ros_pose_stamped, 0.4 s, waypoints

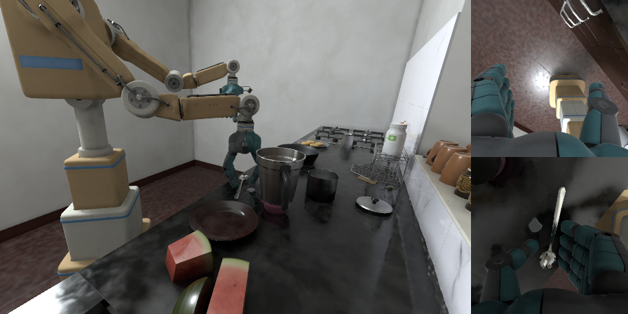R 597 -273 886, -1 -1 -100, -97 26 0, 43, tips 0 -36 181, 43 32 184, 14 32 184, -14 32 184, -43 32 184. L 654 242 1051, 0 0 -100, 0 -100 0, 156, tips 0 97 180, 43 -93 183, 14 -93 183, -14 -93 183, -43 -93 183. Camera 402 -983 1201, 21 93 -31, 98 -21 3
right_pose: {position: {x: 0.5971, y: -0.2730, z: 0.8860}, orientation: {x: 0.608, y: -0.794, z: 0.000, w: 0.004}}
right_gripper: {position: 0.0426}
right_thumb: {thumb_x: 0.0000, thumb_y: -0.0365, thumb_z: 0.1806}
right_index: {index_x: 0.0427, index_y: 0.0320, index_z: 0.1838}
right_middle: {middle_x: 0.0142, middle_y: 0.0320, middle_z: 0.1838}
right_ring: {ring_x: -0.0142, ring_y: 0.0320, ring_z: 0.1838}
right_little: {little_x: -0.0427, little_y: 0.0320, little_z: 0.1838}
left_pose: {position: {x: 0.6536, y: 0.2419, z: 1.0510}, orientation: {x: -1.000, y: 0.000, z: 0.001, w: 0.001}}
left_gripper: {position: 0.1564}
left_thumb: {thumb_x: 0.0000, thumb_y: 0.0966, thumb_z: 0.1802}
left_index: {index_x: 0.0427, index_y: -0.0934, index_z: 0.1834}
left_middle: {middle_x: 0.0142, middle_y: -0.0934, middle_z: 0.1834}
left_ring: {ring_x: -0.0142, ring_y: -0.0934, ring_z: 0.1834}
left_little: {little_x: -0.0427, little_y: -0.0934, little_z: 0.1834}

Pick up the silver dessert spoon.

right_pose: {position: {x: 0.5961, y: -0.2728, z: 0.8737}, orientation: {x: 0.608, y: -0.794, z: 0.003, w: 0.001}}
right_gripper: {position: 0.0305}
right_thumb: {thumb_x: 0.0000, thumb_y: -0.0288, thumb_z: 0.1791}
right_index: {index_x: 0.0427, index_y: 0.0269, index_z: 0.1828}
right_middle: {middle_x: 0.0142, middle_y: 0.0269, middle_z: 0.1828}
right_ring: {ring_x: -0.0142, ring_y: 0.0269, ring_z: 0.1828}
right_little: {little_x: -0.0427, little_y: 0.0269, little_z: 0.1828}
left_pose: {position: {x: 0.6530, y: 0.2420, z: 1.0512}, orientation: {x: -1.000, y: 0.000, z: 0.001, w: 0.001}}
